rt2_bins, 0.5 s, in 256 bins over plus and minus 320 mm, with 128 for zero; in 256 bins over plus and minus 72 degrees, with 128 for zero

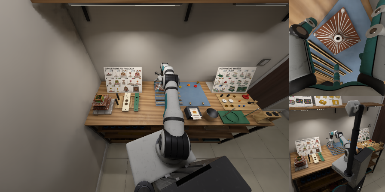R 721 -320 935, 0 0 -100, -46 -89 0, 144, tips 0 -81 147, 110 -36 132, 47 64 147, -47 64 147, -113 -37 129. Base. Camera 15 158 1761, 58 -22 -79, -35 -94 0

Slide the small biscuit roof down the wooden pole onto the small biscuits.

0 128 128 118 128 128 128 23 128 128 128 128 128 128 128 128 128 128 128 128 128 128 128 128 128 128
